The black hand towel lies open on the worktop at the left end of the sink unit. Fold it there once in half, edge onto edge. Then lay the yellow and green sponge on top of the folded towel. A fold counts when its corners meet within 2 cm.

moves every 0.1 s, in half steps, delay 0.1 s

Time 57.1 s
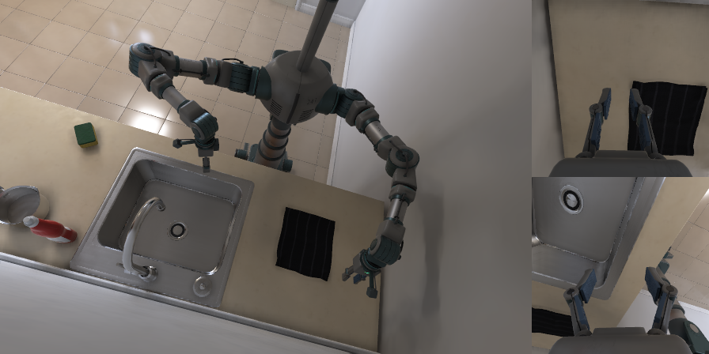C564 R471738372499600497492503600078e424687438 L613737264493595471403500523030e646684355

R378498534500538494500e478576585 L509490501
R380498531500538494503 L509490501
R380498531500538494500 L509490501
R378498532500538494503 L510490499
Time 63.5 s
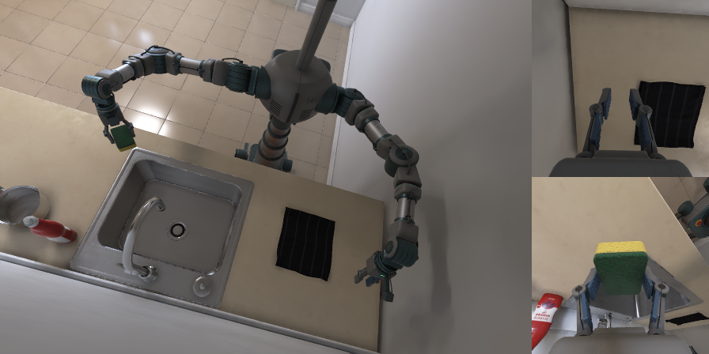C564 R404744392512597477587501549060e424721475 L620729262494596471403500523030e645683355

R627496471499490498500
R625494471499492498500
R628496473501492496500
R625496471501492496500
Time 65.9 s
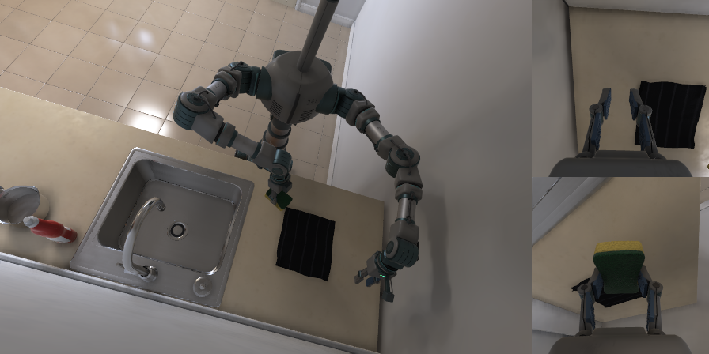C564 R553745337519597483567500574054e471676379 L620729262493596471403500523030e646683355

R581508408497494499500
R579508409497492497500
R579510409497492497500
R575514414497492499500
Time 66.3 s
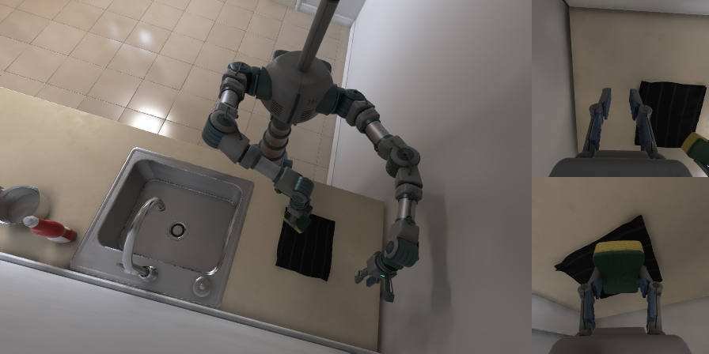C564 R573748314520597485562500578054e500686368 L620729261493595471403500523030e646683355

R560528432
R540540455
R518542477495500497500
R503536495
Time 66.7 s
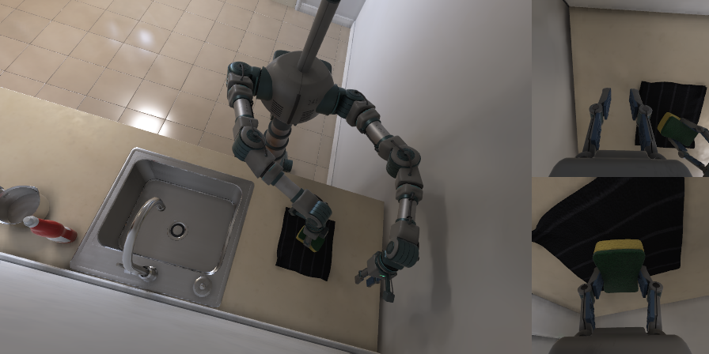C564 R585755300520597486560499580054e518697367 L621729261493596471403500523030e646683355

R497526503497500499500
R497516503
hold
R499500504
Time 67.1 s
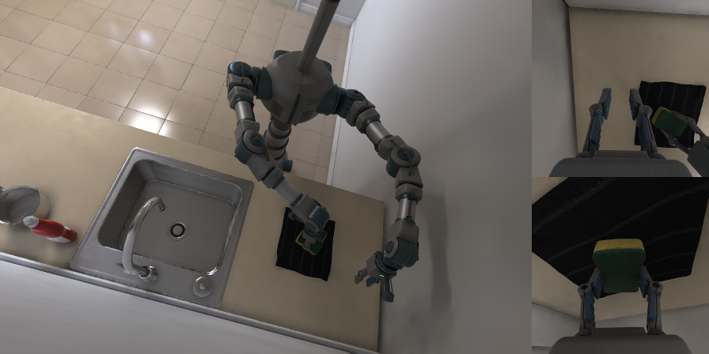C564 R585761300521597484559500580054e518699366 L620729262494596471403500523030e645683355

hold
hold
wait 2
R495498504
R491498505
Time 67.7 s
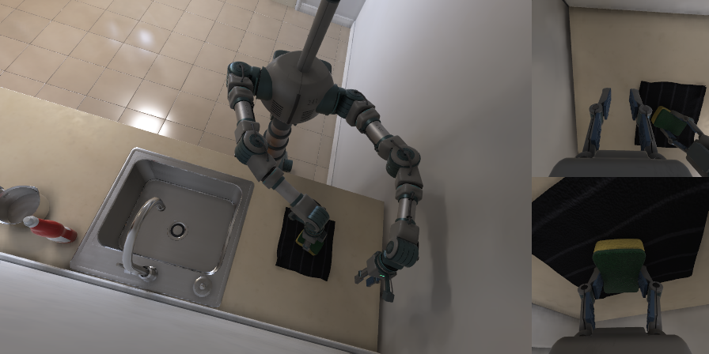C564 R586761300521596484559500580054e518699366 L620729261493596471403500523030e646683355

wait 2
R497496505
hold
R497496505500500500526
R497498505
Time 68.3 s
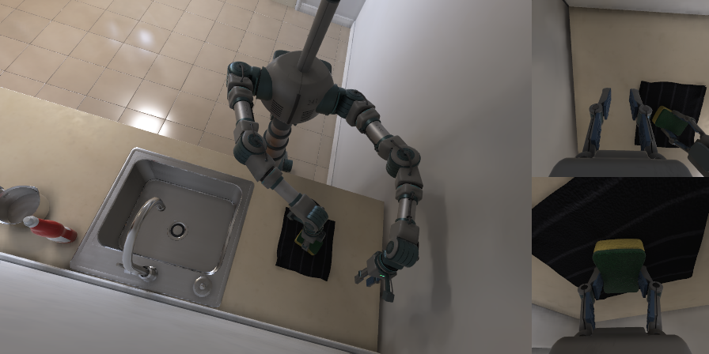C564 R585761300521596484559500580054e516699366 L620729262493596471403500523030e646683355

R497500503
R497486503
R497462505
R490436508
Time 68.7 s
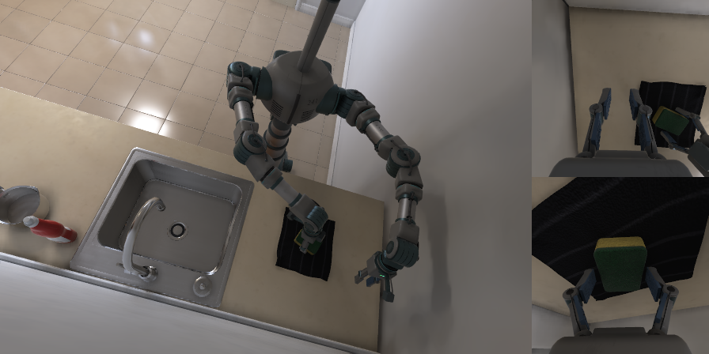C564 R585759300521597484559500580080e516697366 L620729261493596471403500523030e646683355

R483416512
R465418522
R446432535502498499500
R432444541
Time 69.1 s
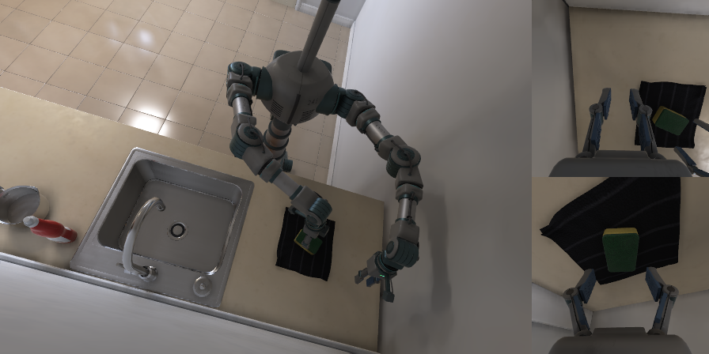C564 R579743303521596484559501580080e506687368 L621729262493596471403500523030e646683355

R422452545e419460516
R421458547
R423460547
R433464541
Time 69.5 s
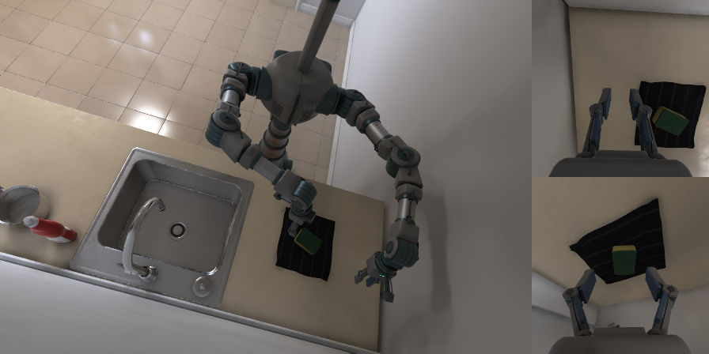C564 R563733312522596484559500581080e486678373 L620729262493596471403500523030e646683355

R444470533
R456476527
R468482519
R481490513
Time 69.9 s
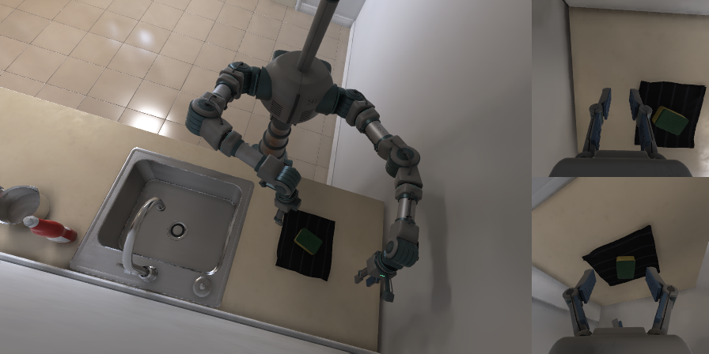C564 R552727319522596484559500581080e476675378 L620729262493596471403500523030e646683355

hold
hold
hold
hold
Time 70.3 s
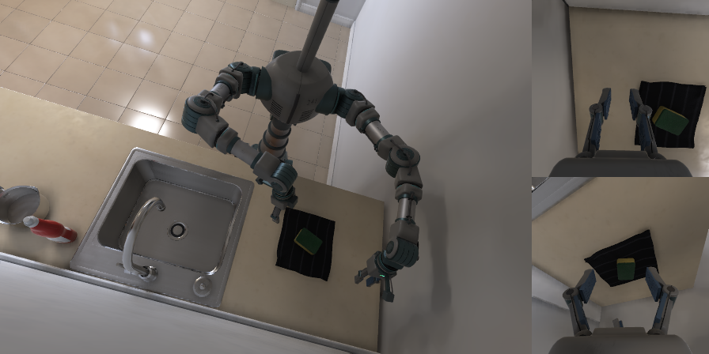C564 R551727319521597485559500581080e475675378 L620729262493596471403500523030e646683355

hold
hold
hold
hold
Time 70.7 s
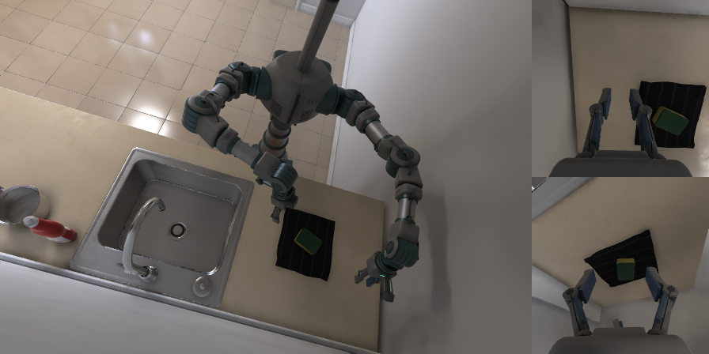C564 R551727319521597485559500581080e475675378 L620729262493596471403500523030e646683355

hold
hold
hold
hold
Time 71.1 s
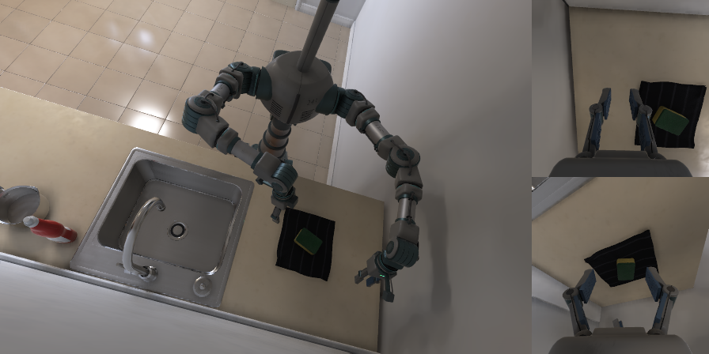C564 R551727319521597485559500581080e475675378 L620729262493596471403500523030e646683355

done
